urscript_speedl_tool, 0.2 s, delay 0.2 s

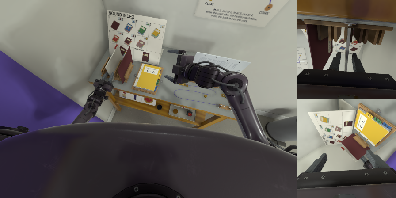R 99 426 381, -50 50 71, -5 80 -60, 110. L -263 623 476, 27 -1 96, -96 -1 27, 30. Base. Camera 707, 0 91 42, 100 0 0

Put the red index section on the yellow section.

speedl(in_tool([0.000, 0.000, 0.000, 0.00, 0.00, 0.00]), a=5) # right
rq_move(0) # right
speedl(in_tool([0.000, 0.000, 0.000, 0.00, 0.00, 0.00]), a=5) # left
rq_move(254) # left
set_base([0.000, 0.000, 0.00])
